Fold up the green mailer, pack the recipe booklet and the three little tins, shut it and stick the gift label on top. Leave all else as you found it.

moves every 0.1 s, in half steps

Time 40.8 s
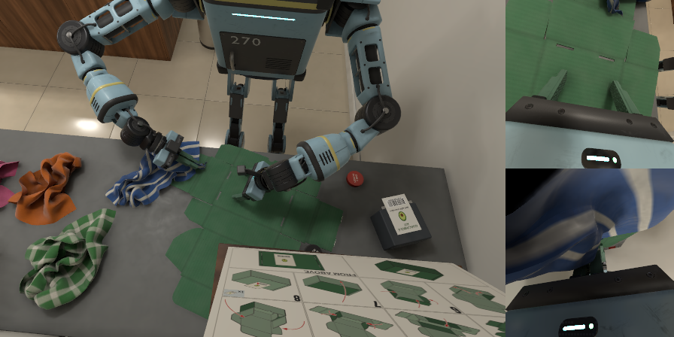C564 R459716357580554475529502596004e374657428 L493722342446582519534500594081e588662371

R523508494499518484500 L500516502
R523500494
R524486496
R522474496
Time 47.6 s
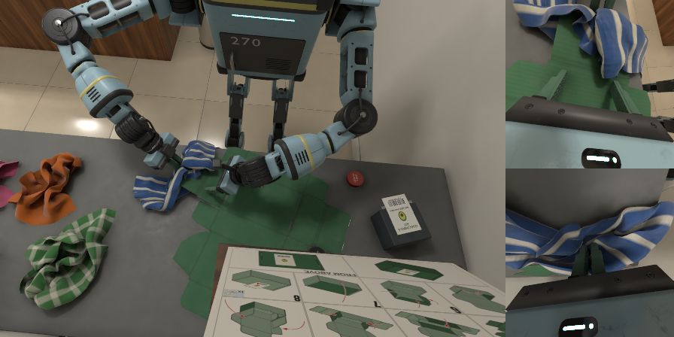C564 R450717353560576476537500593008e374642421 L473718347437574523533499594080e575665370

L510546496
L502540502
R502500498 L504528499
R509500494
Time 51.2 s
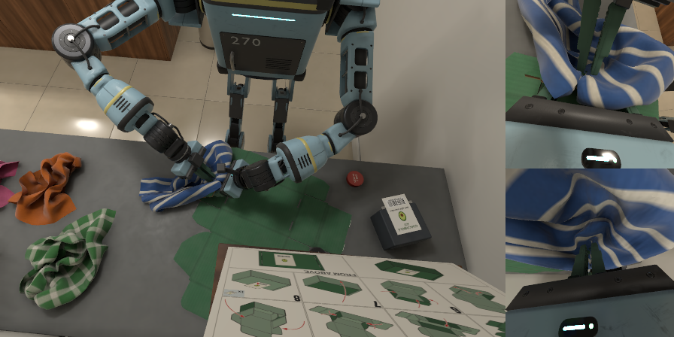C564 R472714344560577476537500593008e386641403 L474722346435573522533500594080e575667371

R469486509
R456486515
R448490519
R444492519
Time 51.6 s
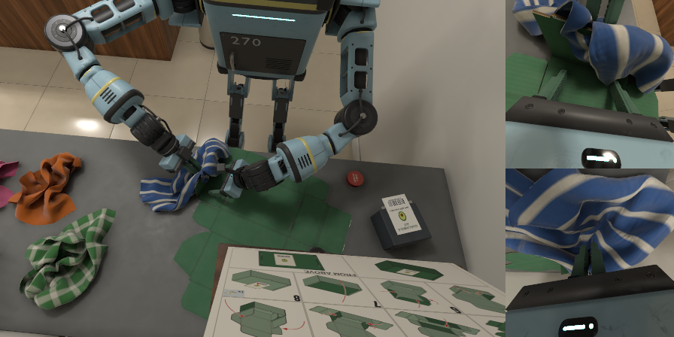C564 R462711348560577476537500593008e380640410 L474722346435573522533500594080e575667371

R444494519 L504518501
R462494514 L515494495
R481492505 L535470488
R498484498 L559464476e546472494
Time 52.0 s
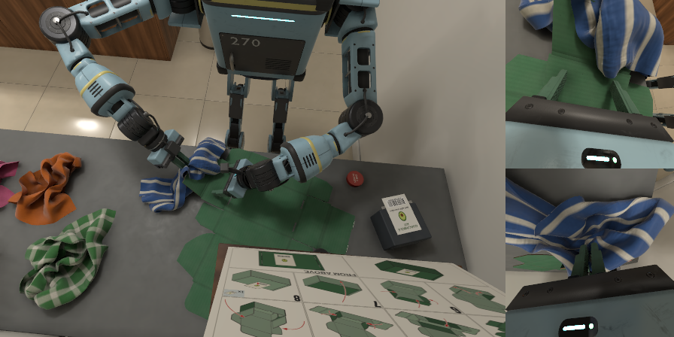C564 R455709350560576476537500593008e375639417 L478718344437574523533500594080e578666371

R506480499 L572474472e553476499
R510482498 L569502474
R510490496 L554528481
R505494495 L532544487
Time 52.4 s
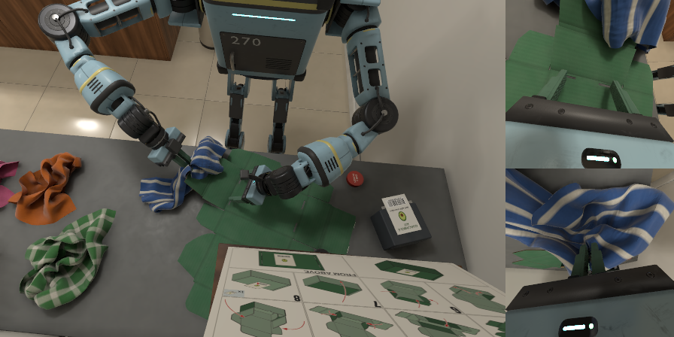C564 R457705350560577476537500593008e376638417 L492719339437574522533500594080e587664371

R506498497 L513546494
R517500493 L502530502
R532498487
R547490480e526488459
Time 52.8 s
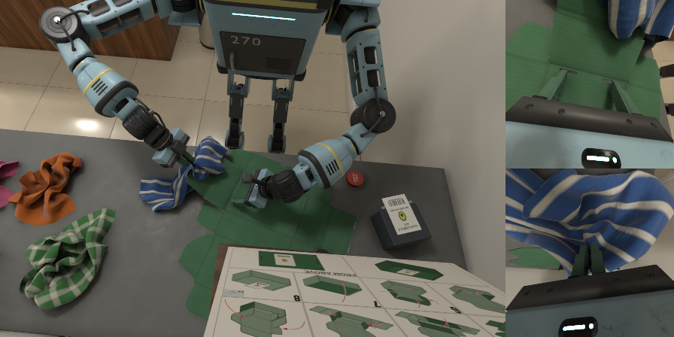C564 R462704348560577476537500593008e378637414 L492722338436573522533500594080e587667373

R559482474e533482452
R559486474
R555496477
R553504477
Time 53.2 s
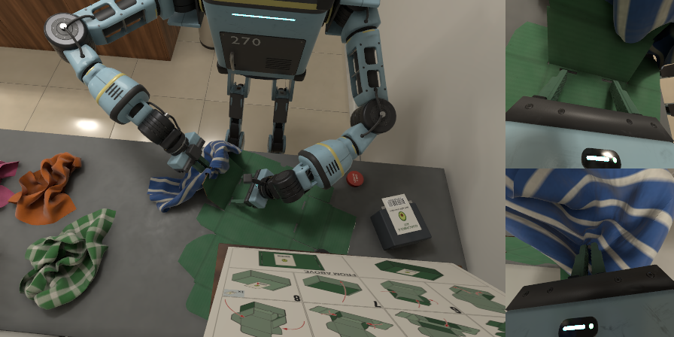C564 R474702343560577477537500593008e385635404 L492722338436573522533500594080e587667372

R551510477
R543518481
R532524487
R521530490
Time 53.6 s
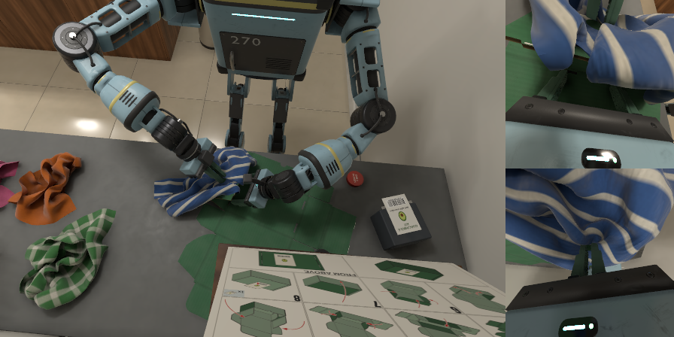C564 R482703340560576476537500593008e391636397 L492722338436573522533500594080e587667372

R515538493
R513544494
R510540496
R506528497
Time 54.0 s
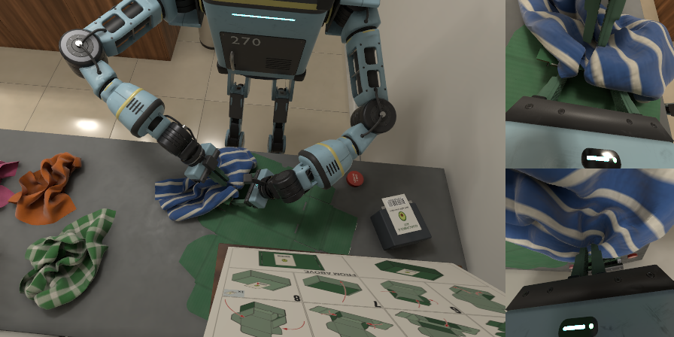C564 R484709340560577477537500593008e394639395 L492722338436573522533500594080e588667372

hold
hold
hold
hold
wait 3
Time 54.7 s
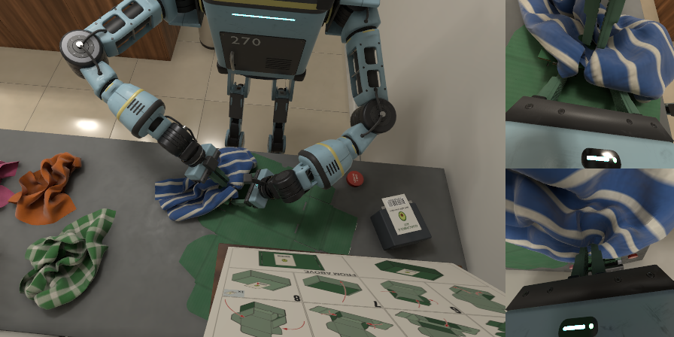C564 R484710340560576476537500593008e394639395 L492722338436573522533500594080e588667372

hold
hold
hold
hold
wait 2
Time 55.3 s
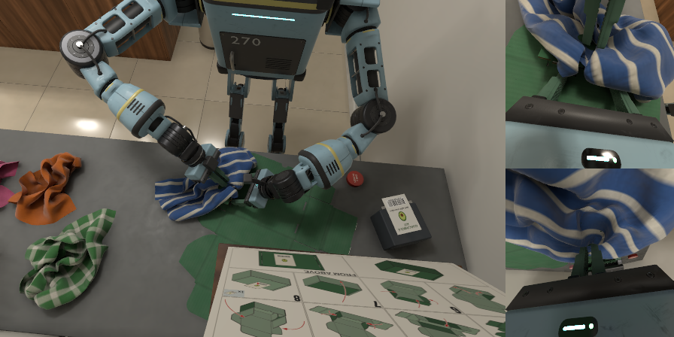C564 R484710340560576476537500593008e394639395 L492722338436573522533500594080e588667372

hold
hold
hold
hold
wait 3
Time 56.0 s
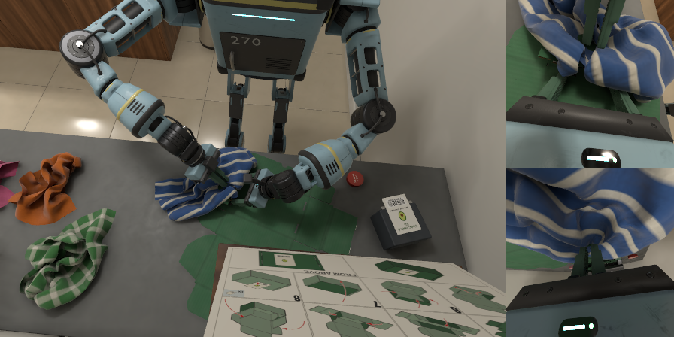C564 R484710340560576476537500593008e394639395 L492722338436573522533500594080e588667372

hold
hold
hold
hold
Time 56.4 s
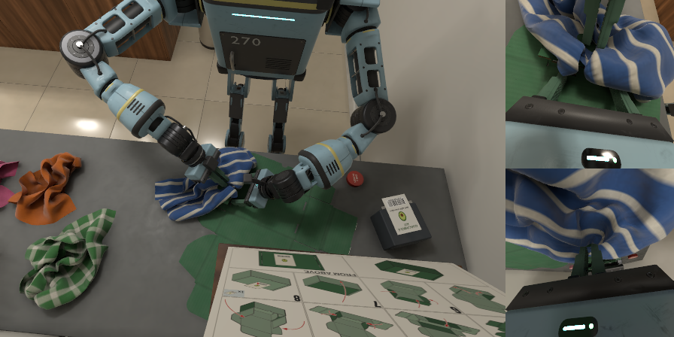C564 R484710340560577476537500593008e394639395 L492722338436573522533500594080e588667372

hold
hold
hold
hold
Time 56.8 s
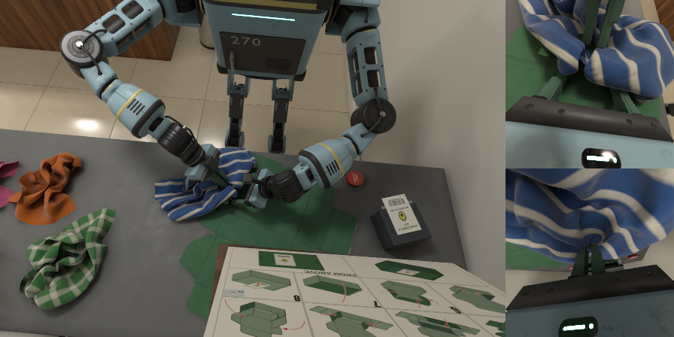C564 R484710340560577476537500593008e394639395 L492722338436573522533500594080e588667372

hold
hold
hold
hold
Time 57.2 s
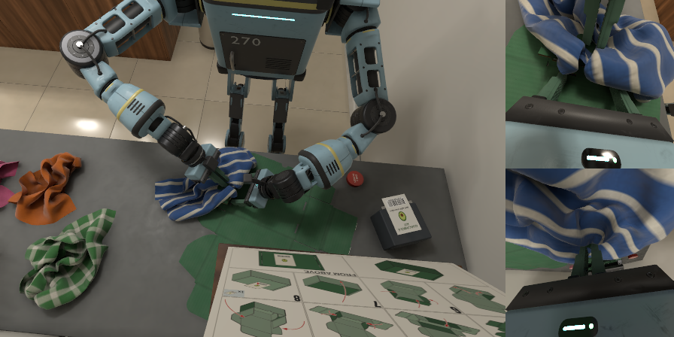C564 R484710340560577476537500593008e394639395 L492722338436573522533500594080e588667372

hold
hold
hold
hold
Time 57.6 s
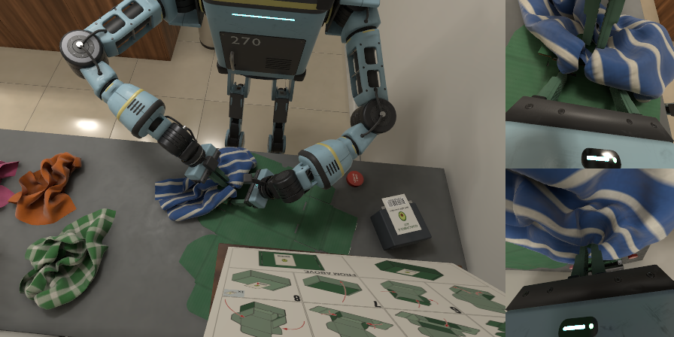C564 R484710340560577476537500593008e394639395 L492722338436573522533500594080e588667372

hold
hold
hold
hold
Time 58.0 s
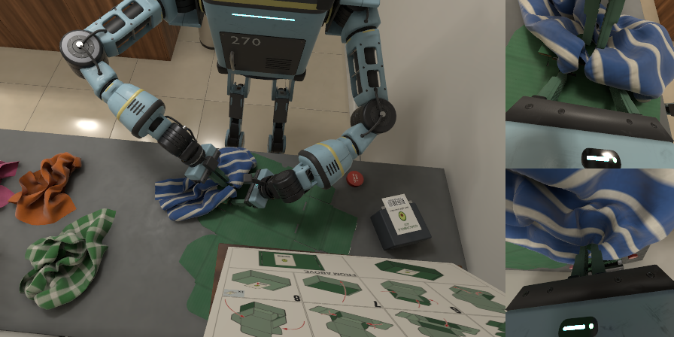C564 R484710340560577476537500593008e394639395 L492722338436573522533500594080e588667372

hold
hold
hold
hold
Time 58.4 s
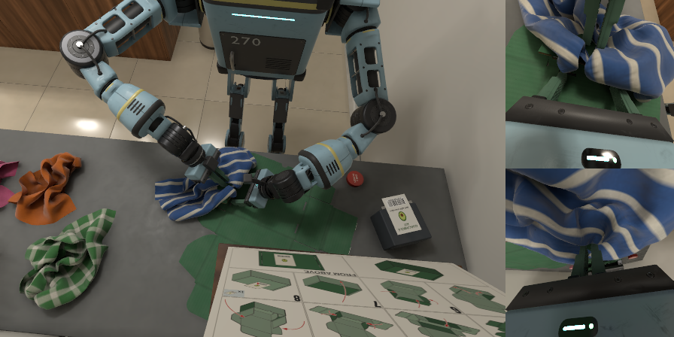C564 R484710340560577477537500593008e394639395 L492722338436573522533500594080e588667372

hold
hold
hold
hold
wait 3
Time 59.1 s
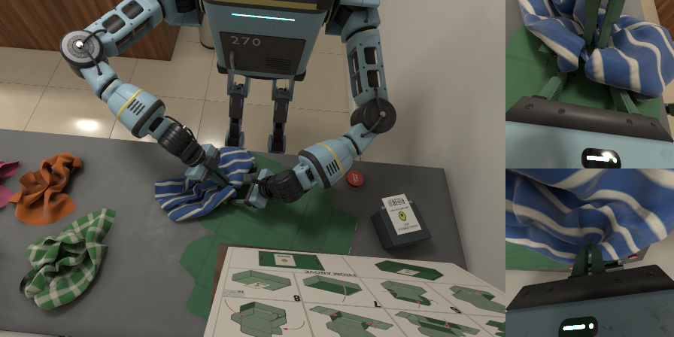C564 R484710340560577477537500593008e394639395 L492722338436573522533500594080e588667372

hold
hold
hold
hold
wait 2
